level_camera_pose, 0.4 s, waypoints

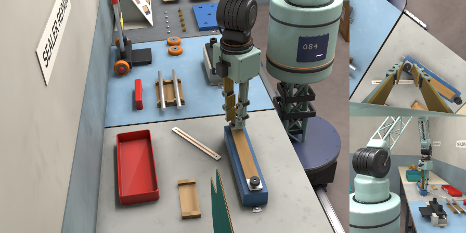R 127 788 1042, 0 100 0, 53 0 -85, 36. Camera 1684, -5 59 80, 100 8 0
R532697510500600500553500415036

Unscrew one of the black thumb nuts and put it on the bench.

R532697510500600500490500401036
